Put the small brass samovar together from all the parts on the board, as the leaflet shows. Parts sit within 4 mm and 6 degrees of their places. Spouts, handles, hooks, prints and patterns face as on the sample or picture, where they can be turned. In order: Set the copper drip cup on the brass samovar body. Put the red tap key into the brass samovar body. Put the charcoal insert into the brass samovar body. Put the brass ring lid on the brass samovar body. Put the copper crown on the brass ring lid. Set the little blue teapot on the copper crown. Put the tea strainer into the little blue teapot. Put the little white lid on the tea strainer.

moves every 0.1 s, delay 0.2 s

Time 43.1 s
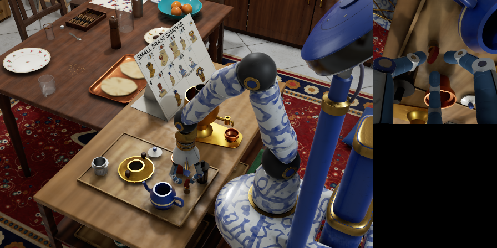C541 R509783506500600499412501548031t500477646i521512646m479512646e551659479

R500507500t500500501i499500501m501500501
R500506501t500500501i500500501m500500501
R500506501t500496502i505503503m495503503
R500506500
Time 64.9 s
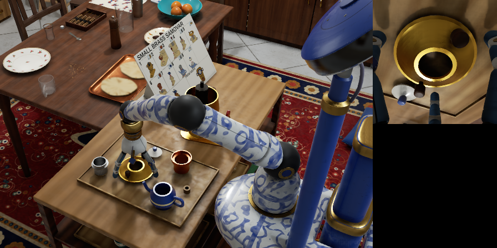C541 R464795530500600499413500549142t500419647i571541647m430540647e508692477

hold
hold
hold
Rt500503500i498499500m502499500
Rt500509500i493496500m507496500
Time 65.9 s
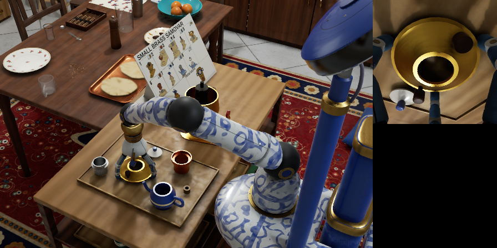C541 R464796530500600499413500549126t500429647i562536647m438536647e508692477

R500495500
R502486501t500511501i486492502m514492502
R506472506
R512461512
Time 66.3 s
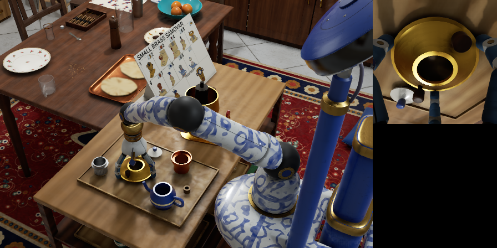C541 R464793530500600499413500549124t500430648i560535648m439535648e509690477

R519457519500499500500i486491502
R525457524
R528459527500499499500e522478508
R530462529500498499500e520481509
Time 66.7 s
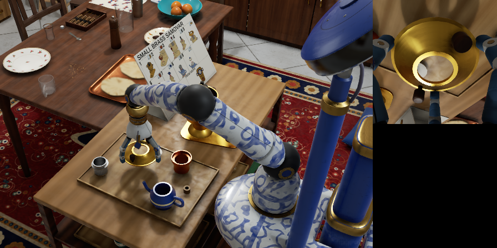C541 R472776537499600499412500548124t500430648i560535648m439535648e517680480

R531464530
R532465531500499500500
R532465531500499500500
R533466531
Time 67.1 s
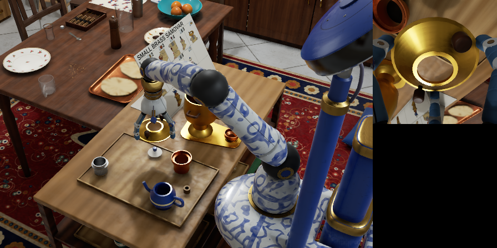C541 R483762548499600499411500546124t500430648i560535648m439535648e523675483

R533466531500499499500
R532466531e513493514
R532466531500498499500e511495514
R532467531e511496516
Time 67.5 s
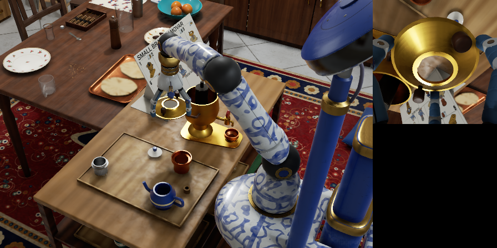C541 R498745563499600499410500544124t500430648i560535648m440535648e533668491

R534470533500499500500e511497520
R535475533500499500500e509500522
R534488532e505503522
R530504528500499500500
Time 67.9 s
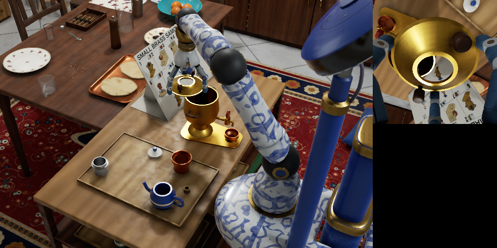C541 R513732576499600499409499542124t500430648i560535648m440535648e537667499

R522523522
R514536514501499500500
R507535507
R503526502
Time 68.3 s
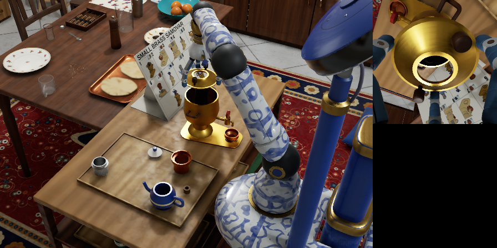C541 R522737585498600498409499541124t500430648i560535648m439535648e537669506

R500514500
hold
hold
hold
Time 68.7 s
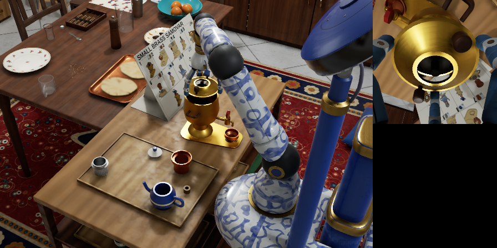C541 R523746586499600499409499541124t500430648i560535648m440535648e535671508

hold
R501502499
R501505499i487490501m513491501
R501506499
R500506500
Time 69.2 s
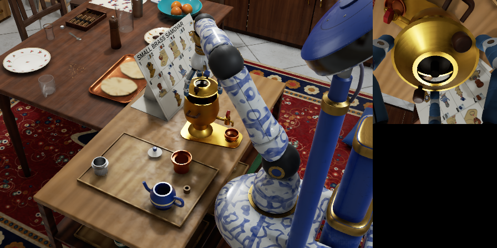C541 R523747586499600499409499541123t500430648i560534648m440535648e535671508

R500506500
R500506500
R500506500
R500506500
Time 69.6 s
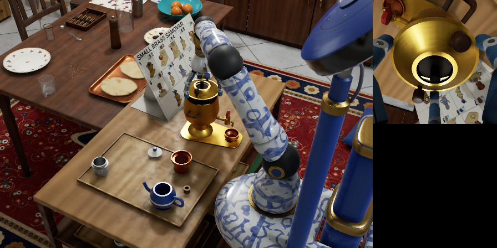C541 R523749586499600499409499541123t500429647i561534647m440534647e535671508

R501506500
R501506500
R500506500
R500506500e497501498
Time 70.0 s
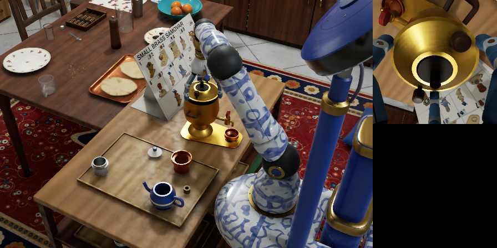C541 R523751586499600499409499541123t500429647i561534647m440534647e534672508

R500506499
R500506499500499500500
R500506500
R500506500
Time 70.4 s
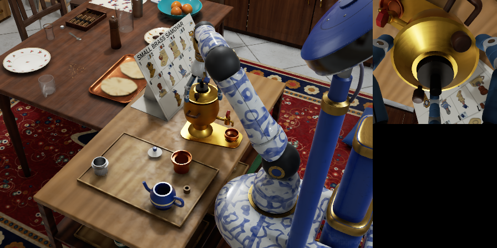C541 R523754586499600499409499541123t500429647i561534647m440534647e533673508

Ri486492502m512491502
hold
hold
R500501500500501500500t500506501i493496501m506496501
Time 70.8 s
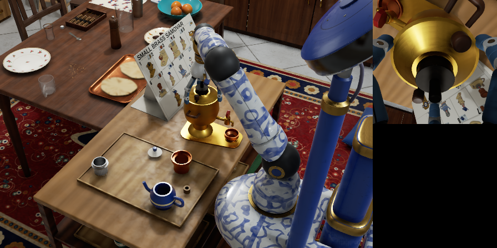C541 R523755586499600499408499540123t500429647i560534647m439534647e533673509

Rt500499500i500499500m500501500
Ri501500500m500501500
Rt500499500i502500500m499501500
Rt500498500i502501500m499501500
R500500500t500497500i502501500m498501500
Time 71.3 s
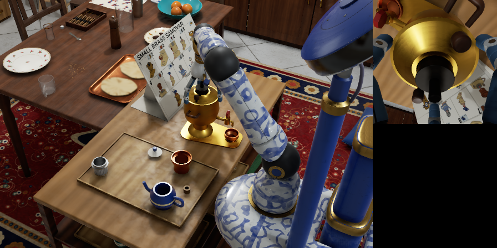C541 R523755586499600499409499541128t500427647i563535647m438535647e532673509

R500494500t500494500i505503500m495504500
R500487500500499500500i504503500
R500481500i503503500m497503500
R500477499
R500467498
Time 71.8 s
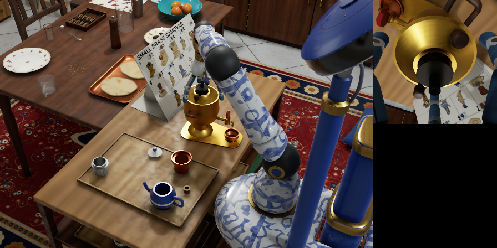C541 R523752586499600499409499541139t500421647i567538647m433538647e533672508

R498458494500501500500
R495458485e511489485
R492466475
R487484463500501500500
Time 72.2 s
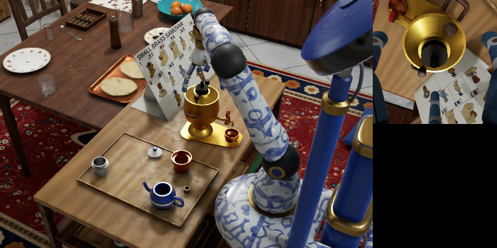C541 R523738585499600500409499541142t500421647i568539647m432539647e537669506

R485503455
R483519452499501499500
R483528453499501499500e517490474
R484533455499501500500e516492478
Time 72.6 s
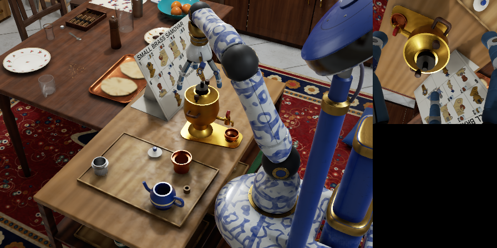C541 R517731568499600500409499542142t500421647i568539647m432540647e546661491

R485535457
R486538460500501500500
R486541462
R488545466499501500500
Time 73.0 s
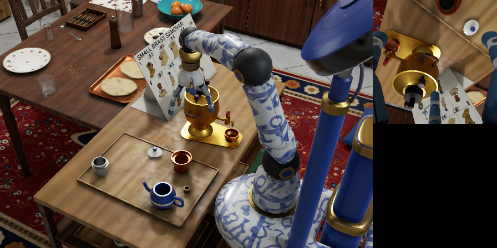C541 R511743551499600499410500543142t500421647i568539647m432540647e550659484

R490548471
R492550479499501500500
R495548486e475511495
R497539492500501501500
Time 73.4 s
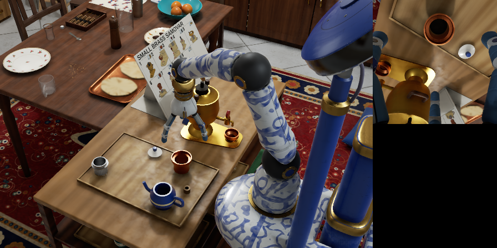C541 R506764535500600499410501545142t500421647i568539647m432540647e544662480

R499526497
R500513500
R500505500
hold
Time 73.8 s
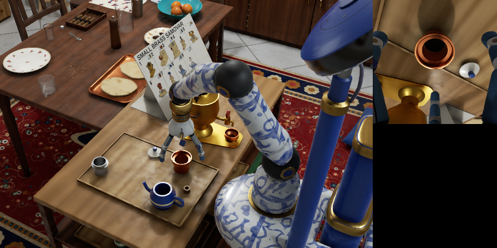C541 R505777532500600499411500546142t500421647i568539647m432540647e537665479

hold
hold
hold
hold
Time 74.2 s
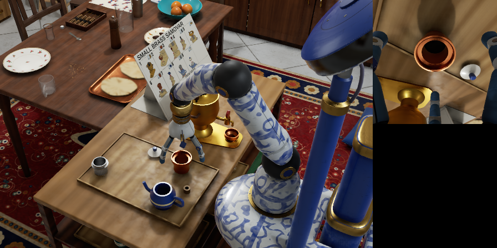C541 R505778532500600499411500546142t500421647i568539647m432540647e537665480

R499502501
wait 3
R500503500t500502500i498499500m501499500
R500506500t500508500i494496500m506496500
R500510501t500511499i491495499m509494499
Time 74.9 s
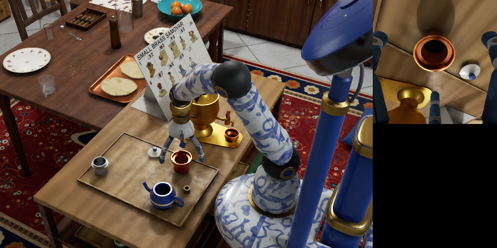C541 R505778533500600499411500546142t500421647i568539647m432540647e537665480

R500512501t500510499i491495499m509495499
R500512500t500507499i491495499m509495499
R501510500t500505500i490494500m510494500
R501508500t500505500i489494500m511494500
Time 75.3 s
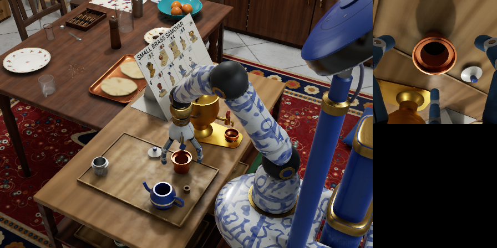C541 R505781533500600499411500546120t500432647i559534647m441534647e534667481

R500507500t500506500i495497500m505497500
R500506500t500508500i495497500m505497500
R500506501t500509500
Rt500498500i497498500m503498500
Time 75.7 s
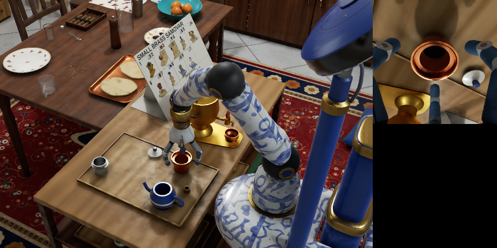C541 R505785533500600499411500546098t500439646i548528646m452528646e533668481

Rt500501501i491495500m509495500
Rt500502500i499500500m501500500
Rt500505500
Rt500502499i498499500m502499500
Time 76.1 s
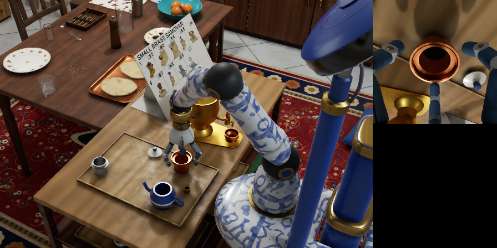C541 R505786533500600499411500546086t500444647i542524646m458524646e532668482

Rt500506500i494496500m506496500
Rt500511500i491495500m509495500
Rt500512500i496497500m504497500
Rt500505500i500499500m504498500
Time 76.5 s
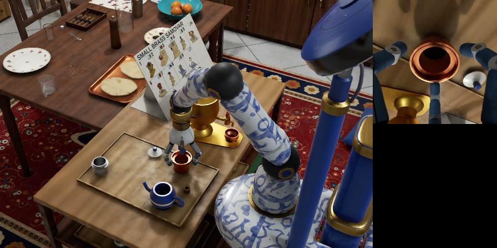C541 R505786533500600499411500546077t500450647i539523646m461523646e532668482

Ri498499500m502499500
Rt500504499i492495499m507496499
Rt500509498i486492497m512493497
R500500500t500512498i484491496m515491496
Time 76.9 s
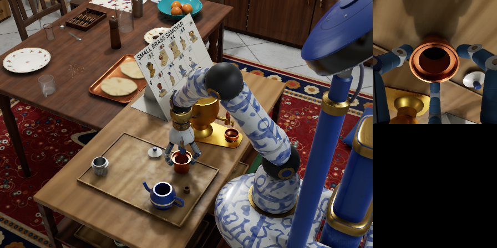C541 R505786533500600499411500546069t500456647i537521647m464521647e532668482

R500494500
R500485501t500511498
R501471504
R502459508e528485493
R505452513500499500500
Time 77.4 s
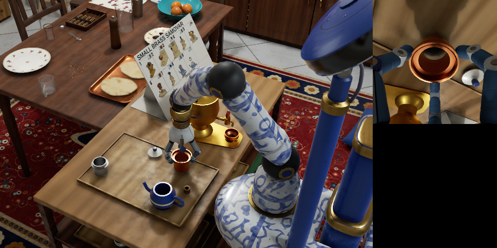C541 R505781533500600499411500546067t500457647i536521647m465520646e537665481

R506450518
R508451524
R509453528
R511455532500499499500
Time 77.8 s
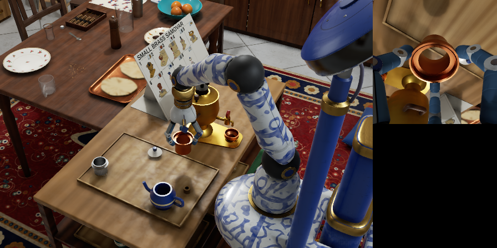C541 R507760539499600499411500545067t500457646i536521647m465520646e548660481

R512456534e503499509
R512458536500499500500e496502510
R512459537e491504513
R513460538500499500500e487506516
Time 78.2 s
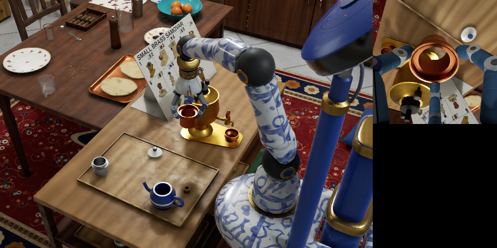C541 R511741552499600499410500544067t500457647i536521647m465520646e550659485

R513461538
R513463539500498499500
R513468541
R513482539
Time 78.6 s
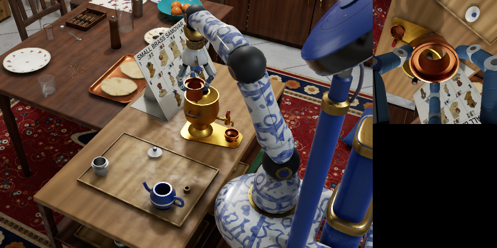C541 R516725566499600499410499543067t500457646i536521647m465520646e546661491

R512499535
R509520526501499500500
R506534517
R502533508500499501500e493505503
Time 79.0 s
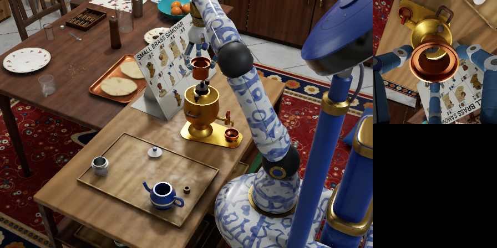C541 R521717582500600498409500542067t500457646i536521647m465520646e540667505

R501525503
R500514500
hold
hold
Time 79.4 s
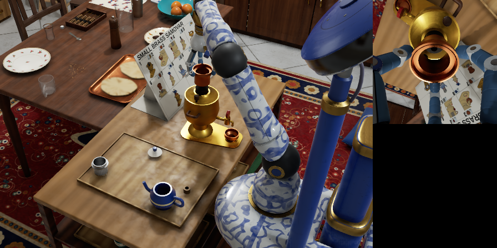C541 R523730587499600498409500540067t500457647i536521647m465520646e537670507

hold
R500501500
R500503500
R500505500
R500506500
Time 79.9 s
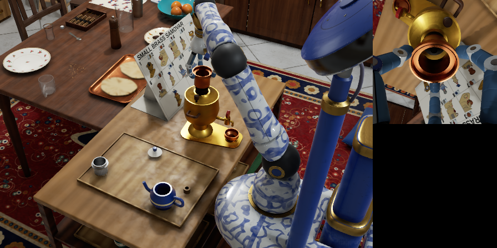C541 R523730587499600499409499540067t500457646i536521647m465520646e537669507

R500507500
R500507500
R501507500
R501506500
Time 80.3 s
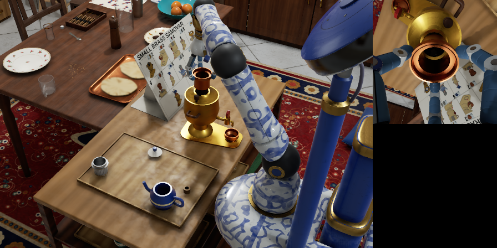C541 R523732587499600499409499540067t500457647i536521647m465520646e537670507

R500506500
R500507500
R500507500
R500506500
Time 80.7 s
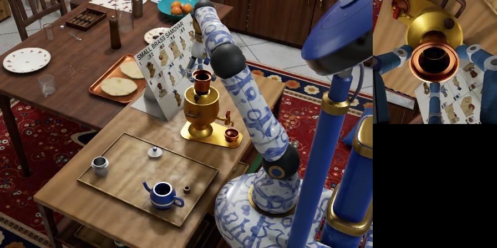C541 R523735587499600499409499540067t500457647i536521647m465520646e536670507

R500506499
R500507499m514493496
R500506500
R500504500
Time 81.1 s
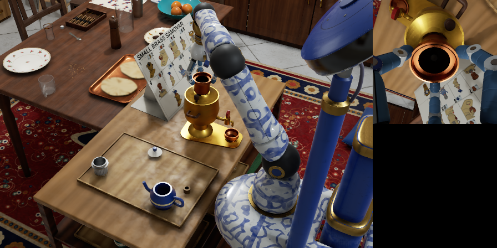C541 R523738586499600499409499540067t500457646i536521647m465520646e536670507

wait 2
R500502500t500505499i492496499m507496499
R500502500500501500500t500501500i499500500m500500501
Rt500499500i501500500m499500500
Rt500498500i501501500m499501500
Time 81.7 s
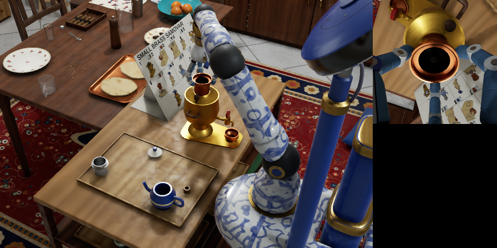C541 R523738587499600499409499540067t500457646i536521647m465521646e536670507

Rt500498500i502501500m499501500
R500500500t500497500i502501500m498501500
R500493500t500492500i507504500m492504500
R500484499500499500500t500488500i511506500m487507500
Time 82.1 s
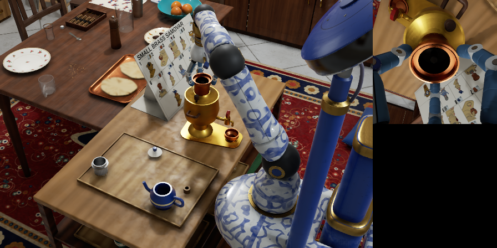C541 R523738587499600499409500541072t500455647i538522647m463522647e536670507

R498475494500501500500t500490500i511506500
R495471486500503500500m493504500
R490480471500505500500e508489476
R487493459500507500500
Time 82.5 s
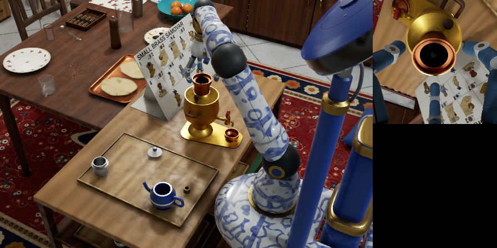C541 R522732586499600499409500541095t500444647i547527647m453527647e537669507

R483507452500509500500
R483517451500509499500
R483523451499509499500
R483525452499509500500e519491474
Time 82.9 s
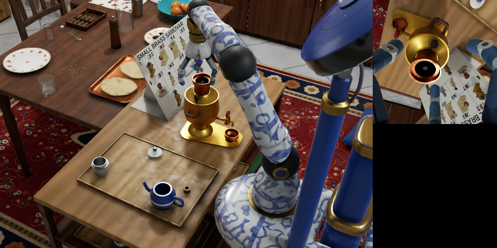C541 R517727570499600500413499550100t500442647i551529647m450529647e543663493

R484526452499509500500e519492477
R483527452500509500500e518494481
R483527452500509500500e516495483
R483527453499509500500
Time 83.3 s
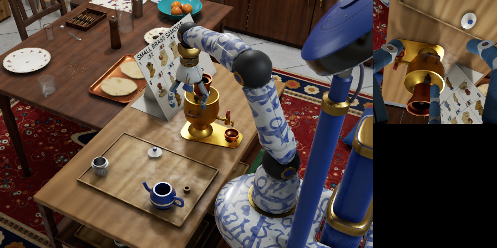C541 R509739547500600499422501562100t500442647i551529647m450529647e552659480

R483527453499509500500
R482527452500509501500
R482527452500509501500
R483528453499509500500e494506476
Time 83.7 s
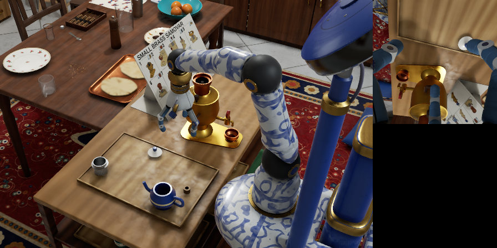C541 R502750527501600499431501573100t500442647i551529647m450529647e554658472

R483529453499509500500e491509473
R483529454499509500500e491510473
R485530457499508501500e490510476
R486531462499507501500
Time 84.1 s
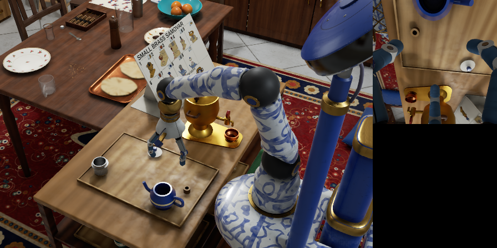C541 R496760509501600500440501580100t500442647i551529647m450529647e551661464

R490526473
R494519485
R498511494499500500500
R499505499
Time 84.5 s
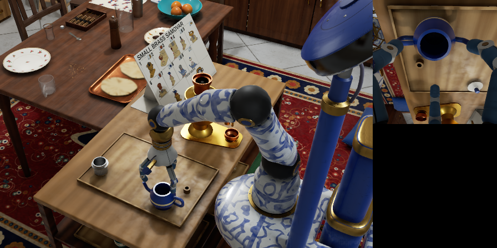C541 R491772493501600500449501586100t500442647i551529647m450529647e545666454

hold
hold
R500507500
R500514500
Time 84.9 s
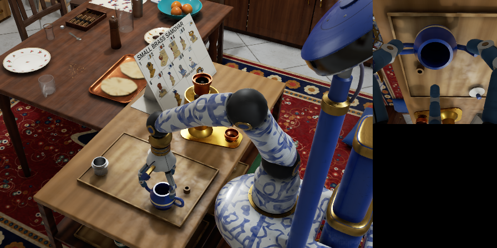C541 R490774492501600499449502586100t500442647i551529647m450529647e544667453

R499521501
R499524501
R500522500
R500519500
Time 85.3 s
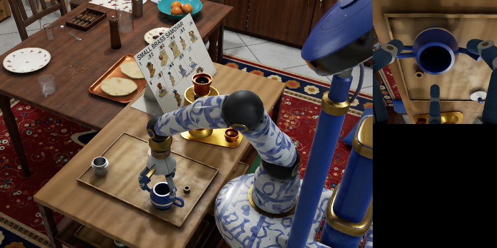C541 R490780492501600499449502586100t500442647i551529647m450529647e539670453

R500515500
R500512500e498503497
hold
hold
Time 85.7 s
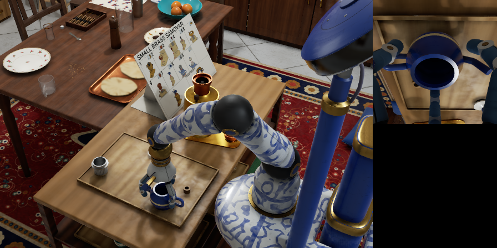C541 R490787492501600499449501586100t500442647i551529647m450529647e535672453

R500501501
hold
Rt500504500i498499500m502499500
Rt500510500i493496500m507496500
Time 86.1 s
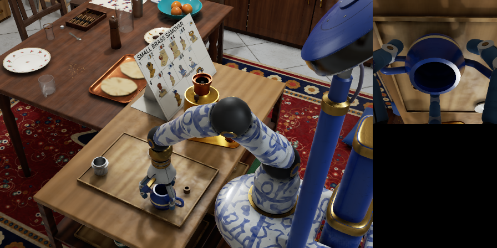C541 R490788492501600499449501586100t500442647i551529647m450529647e534673452

Rt500511500i490494500m510494500
Rt500499500i498499500m502499500
Rt500501500i496498500m504498500
Rt500506499i491495499m509495499
